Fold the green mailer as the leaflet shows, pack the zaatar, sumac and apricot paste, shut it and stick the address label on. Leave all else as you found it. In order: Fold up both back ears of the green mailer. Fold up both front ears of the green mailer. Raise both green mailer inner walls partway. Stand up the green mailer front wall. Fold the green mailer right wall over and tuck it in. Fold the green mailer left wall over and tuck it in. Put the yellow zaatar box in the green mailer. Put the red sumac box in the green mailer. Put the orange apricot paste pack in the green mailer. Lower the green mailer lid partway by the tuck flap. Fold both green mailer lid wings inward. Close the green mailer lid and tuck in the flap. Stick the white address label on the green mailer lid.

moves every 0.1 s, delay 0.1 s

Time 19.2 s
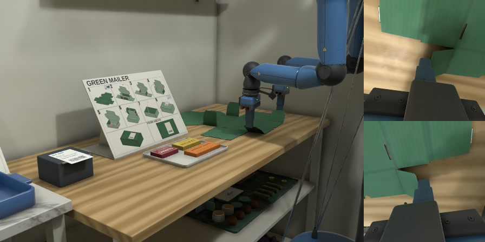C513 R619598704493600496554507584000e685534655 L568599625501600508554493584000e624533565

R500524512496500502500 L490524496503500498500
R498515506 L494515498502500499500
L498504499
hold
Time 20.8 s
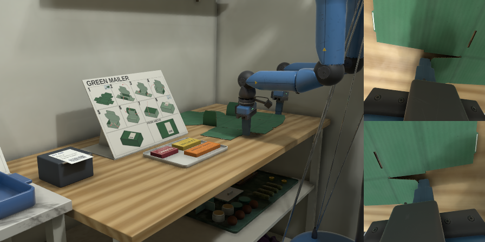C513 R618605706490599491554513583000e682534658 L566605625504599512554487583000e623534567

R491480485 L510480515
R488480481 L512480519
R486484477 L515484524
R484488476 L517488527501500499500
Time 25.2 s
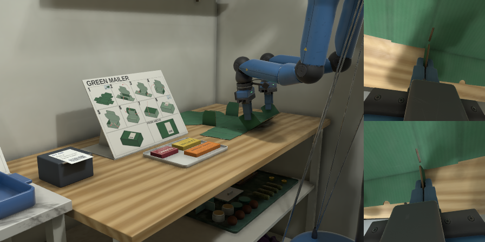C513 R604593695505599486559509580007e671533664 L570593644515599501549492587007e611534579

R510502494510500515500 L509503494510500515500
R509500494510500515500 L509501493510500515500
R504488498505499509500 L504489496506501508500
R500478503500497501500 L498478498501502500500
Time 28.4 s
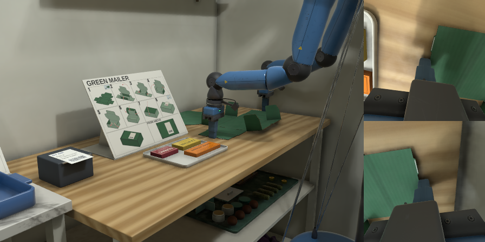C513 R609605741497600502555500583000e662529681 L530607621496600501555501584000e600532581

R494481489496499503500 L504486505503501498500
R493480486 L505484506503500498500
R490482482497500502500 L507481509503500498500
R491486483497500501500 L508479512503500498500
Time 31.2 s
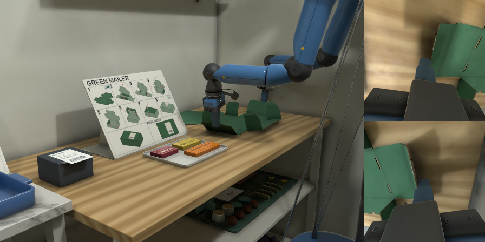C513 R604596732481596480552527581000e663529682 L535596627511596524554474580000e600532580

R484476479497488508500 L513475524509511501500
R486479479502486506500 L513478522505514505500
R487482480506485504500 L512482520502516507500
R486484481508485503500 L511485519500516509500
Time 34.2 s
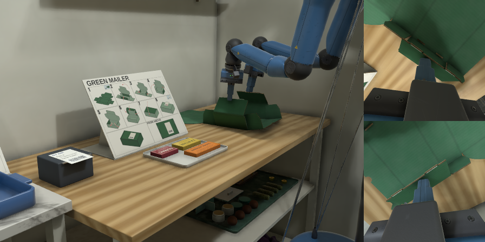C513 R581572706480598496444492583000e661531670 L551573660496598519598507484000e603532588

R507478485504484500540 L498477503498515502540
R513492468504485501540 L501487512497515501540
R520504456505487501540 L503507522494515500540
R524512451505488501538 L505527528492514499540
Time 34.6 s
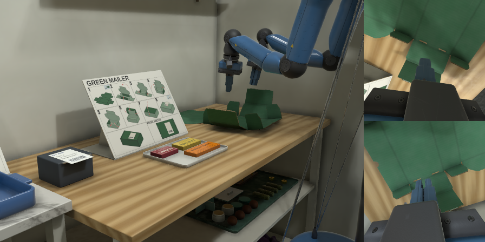C513 R585564697480598498426486566013e664532667 L551566663497599516592509461001e600530592

R523520451504490501500 L504537529493512499540
R519526454504493502500 L502540525494509499540
R513533457503496504500 L500544519497505499540
R508540461502498505500 L498547513499502500536
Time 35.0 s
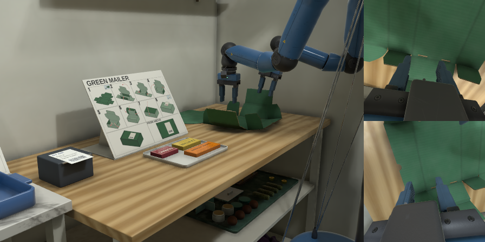C513 R595574676477597502419480555044e682534658 L552583675501600505584502446059e595526604

R506544462502499505500 L497549510
R505541465501500505500 L496544509
R503525480500500503500 L498527505
R501508494
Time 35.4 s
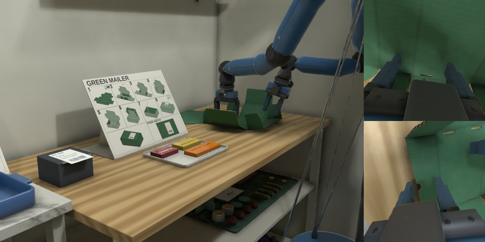C513 R598592660471596505420473553044e694533658 L551603679502600504583501445088e591521612

hold
L500500499
R500499501 L500500501
R503500510 L503500510
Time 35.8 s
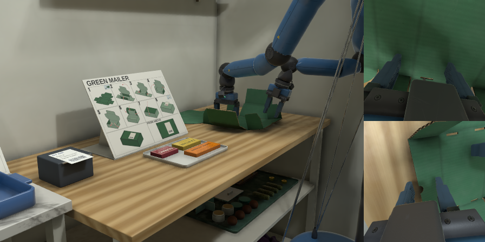C513 R598592660470595504420473553044e695533659 L551603679501600505584502445088e591521612

R506502518500501500500 L506501519500501500500
R504511513501501501500 L505505515
R501521505 L502510505
R500525500 L500512500
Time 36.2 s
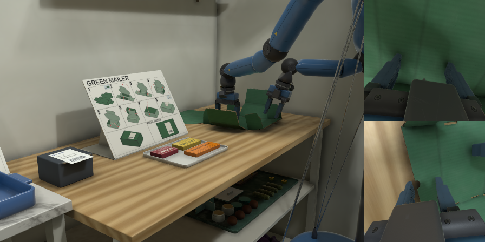C513 R599596665470595505420472553044e696533658 L552605685501600505583502444088e589517618

R499522499501500501500 L499510499
R496514502 L500508499
R492504506500500500500
R491495507498500497500
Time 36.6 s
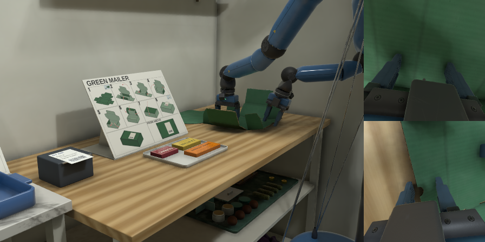C513 R598604665469595506421470553044e695533658 L553607685502600504583501444088e588515621

R491489506496500494500
R489483507495500494500
R485480509495500494500
R480480512495500493500
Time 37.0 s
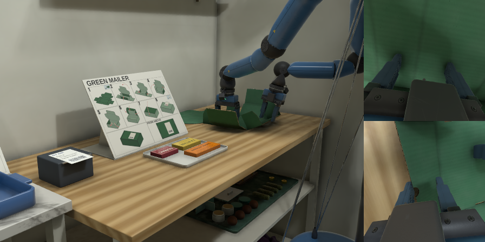C513 R595598668477597500418481554045e688534658 L552607685502600504583501444087e588515621

R477484514495500493460
R480495512495501492460
R486505509495501492460
R491506506497500495500
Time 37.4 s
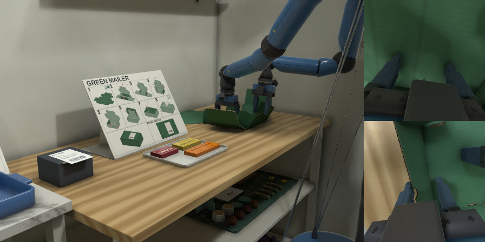C513 R588594672490599492417496555046e674534660 L552607685502600504583501444088e588515621

R495504504499500498460
hold
R498501502
hold
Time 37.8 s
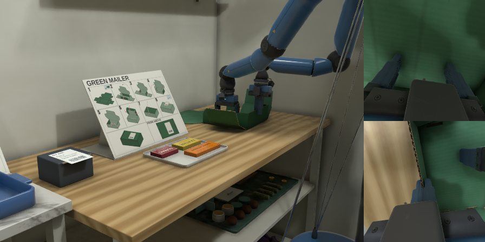C513 R586595673492599490417499555003e668533661 L552607685502600504583500444088e588515621

hold
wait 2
R500503500 L491490501499500502500
L479474502496500503500
R501505500 L465475500
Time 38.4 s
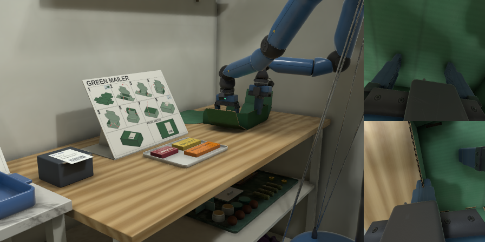C513 R586595673492599490416499555003e668533661 L551605685501600502583500444088e587515621

R501506500 L458488492
L463496481
R501507500 L474499473
R501508499 L492500477
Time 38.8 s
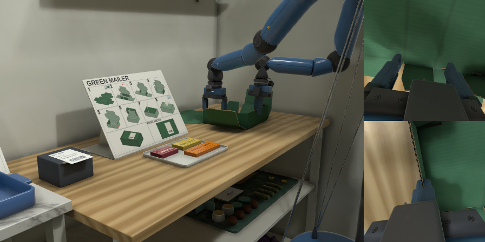C513 R586595673492599490417499555003e668533661 L535598681500600500583501444088e580511621

L506498488499500500500
L510494494498500499500
L511491494498500498500
L514488491498500497500
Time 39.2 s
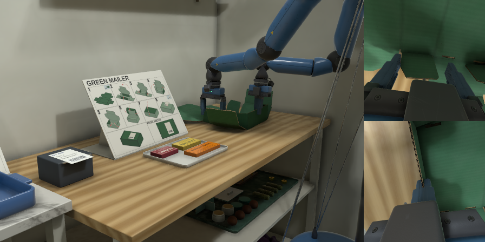C513 R586595674492599490416499555003e668533662 L535596675499600500583501444090e583517615

L518486488498500496482
L522487485497499496500
L526490484497499496500
L527496483497500496500
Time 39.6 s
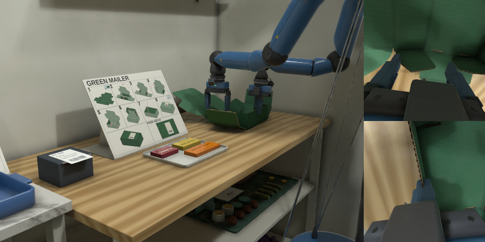C513 R586595673492599490416499555003e668533662 L540589671501600499583499445090e588522609

L527501483497500496500
L526507483497500496500
L522511486
L516513490500500500500
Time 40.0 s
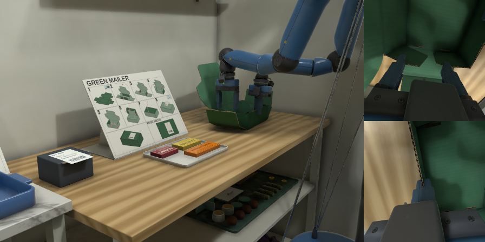C513 R586595673492599490416499555003e668533662 L551587664503600498583496445073e596527601

L510514494502500503500
L505511497502500502500
hold
hold
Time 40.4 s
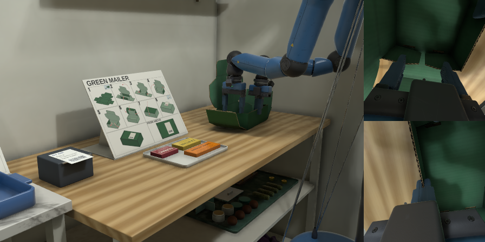C513 R586595673492599490416499555003e668533661 L556589661499600501583502445071e601530595

hold
R498501501500500500500
hold
hold
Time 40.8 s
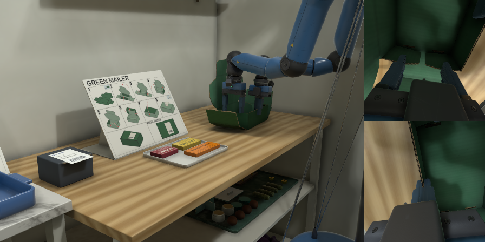C513 R586595673492599490416499555003e668533661 L556589661499600501583501445071e601530595

hold
R499500501
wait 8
R499500501500500500537 L501508499499500499487
hold
hold
hold
hold
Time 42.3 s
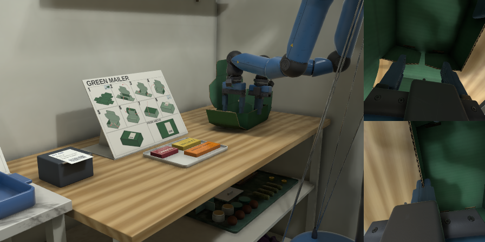C513 R586595674492599490416498554003e668533661 L556589661499600500583501445071e601530595

L499506501
hold
hold
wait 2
R500491501499502499500
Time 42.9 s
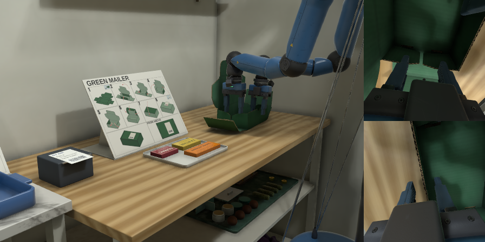C513 R586595674492599490416498554040e668533661 L557590661500600499583499445059e601530595

R502470503499504499500
R506458511498508500520
R512463523496517501500
R516472533495524502500
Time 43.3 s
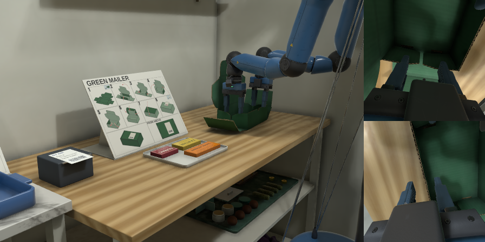C513 R588583676491599489420499560040e669533662 L557590661500600499583499445059e601530595

R517477538495527502500
R517479539494527502500
R517481539494527502500
R515485541496527501500
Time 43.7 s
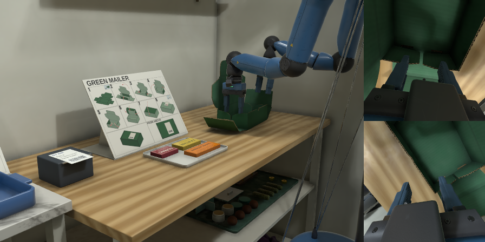C513 R595571691482597486449503586060e673534663 L557590661500600499583499445059e601530595

R514490545497528500500
R513496549497528499500
R512501552498527498500
R511504554499527497500
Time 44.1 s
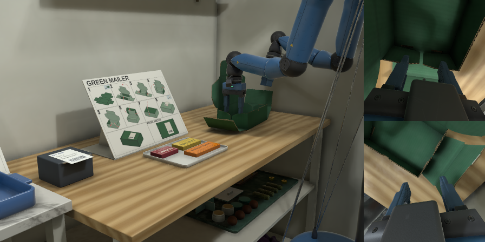C513 R602566711476596489489509599060e673533666 L557590661500600499583499445059e601530595

R511506554499528497500
R509514549498527497500
R504529538498524497500
R498544524498521498500
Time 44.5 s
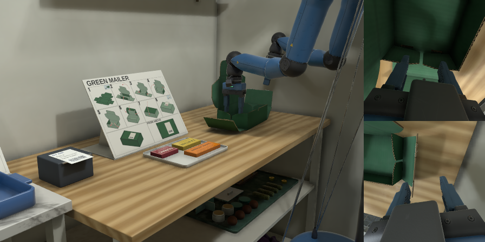C513 R607570734476597496531512594060e668532675 L557590661500600499583499445059e601530595

R494554511497517499500
R494548503498511500500
R496525500500505500500
hold
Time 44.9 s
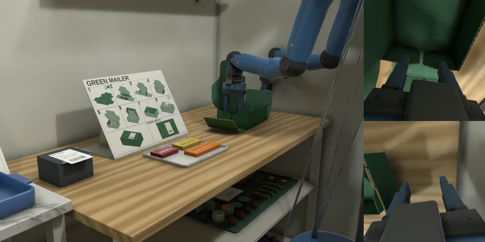C513 R606590740477597497554515583060e667531678 L557590661500600499583499445059e601530595

hold
R499501500
hold
hold
R497502501
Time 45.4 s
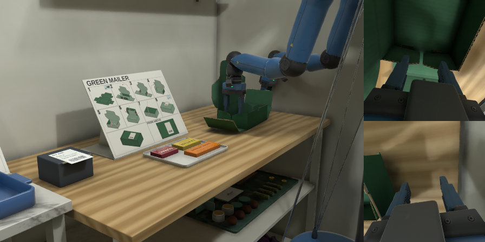C513 R606591740477597498555515582060e667531677 L557590661500600499583499445059e601530595

hold
hold
hold
R490500488494500505500
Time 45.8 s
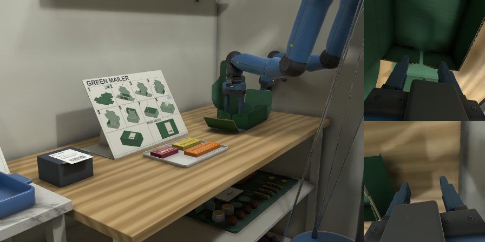C513 R605592740477597498555514582060e667531678 L557590661500600499583499445059e601530595

R482499477488500510500
R480498474486501511500
R480498473486501512500
R481498474486500512500
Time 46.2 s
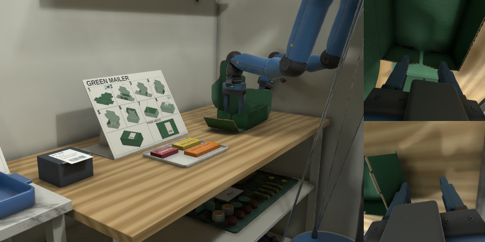C513 R600591732466593485553532579060e667531677 L557590661500600499583499445059e601530595

R482498475486500511500
R481499474486501511500
R480500474487501511500
R480501475494501507500
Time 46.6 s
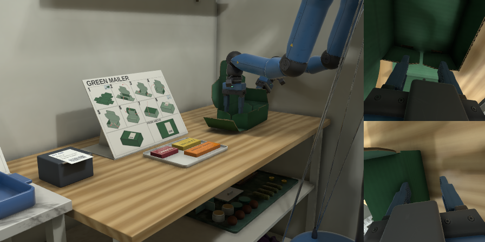C513 R592590720450580467546557568060e668531677 L557590661500600499583499445059e601530595

R481502475502502502500
R484504479509502498500
R489506484513502495500
R492510487516503494500
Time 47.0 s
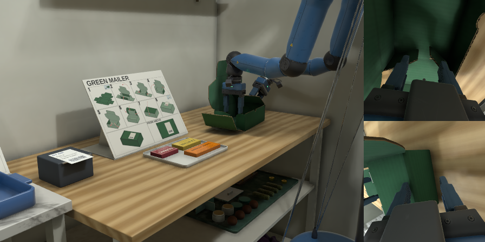C513 R584590712445577469544559568059e669532671 L556590661500600499583499445059e601530595

R495514491517503493500
R496516495518502493500
R497518498518502494500
R498516501519502495500 L498505502
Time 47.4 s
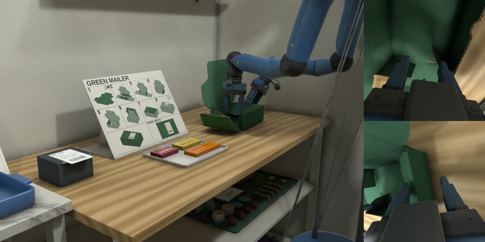C513 R582592707451586491551538577061e673533665 L557590660500600499583499445058e601530595

R499513503519502496485
R500512506517501497500
R502513508515501498470
R503513510511501499500
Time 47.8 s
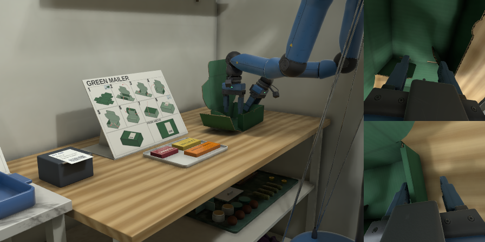C513 R581598708455588514555514583061e676534661 L556590660501600499583499445058e600530595

R504512511508500498460
R505510512506500497460
R505507511505500497500
R505505509
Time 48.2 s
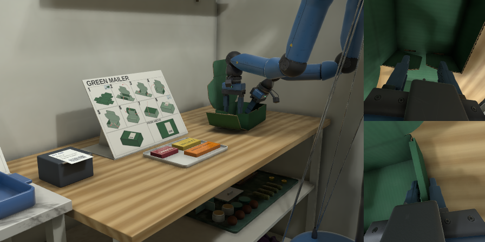C513 R582601711456586525555504583021e677534661 L556590661500600499583499445058e600530596

R504504507
hold
hold
R503503505
